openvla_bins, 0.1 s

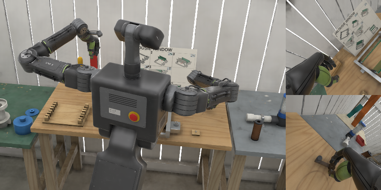R 370 64 2011, -3 85 53, 100 -1 8, 18, tips 15 29 124, 24 62 125, 6 62 125, -10 42 56, -22 41 51. L -266 -217 1935, -4 85 52, -37 47 -80, 26, tips 15 -26 125, 21 -67 125, 4 -67 125, -13 -68 122, -28 -70 109. Base. Camera 1134, 3 -85 -52

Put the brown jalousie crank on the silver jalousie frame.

124 128 124 128 115 120 9 128 128 128 128 128 128 128 128 128 128 128 128 128 128 128 128 128 128 128 128 128 69 128 128 128 128 128 128 128 128 128 128 128 128 128 128 128 128 128 128
